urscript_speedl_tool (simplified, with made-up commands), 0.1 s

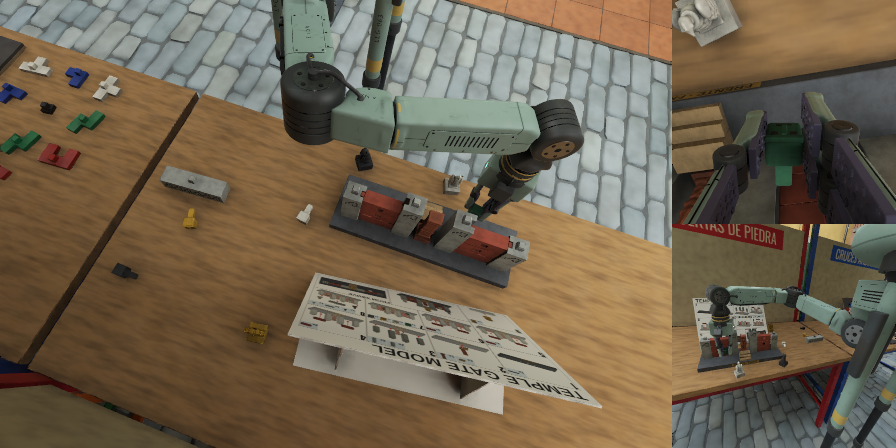R 336 672 311, -4 100 -5, 87 1 -50, 23. Base. Camera 761, 4 93 36, 100 -5 0

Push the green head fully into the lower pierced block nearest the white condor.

speedl(in_tool([-0.013, 0.059, 0.025, -0.01, -0.01, -0.42]), a=5)
rq_move(222)
set_base([0.000, 0.000, 0.00])
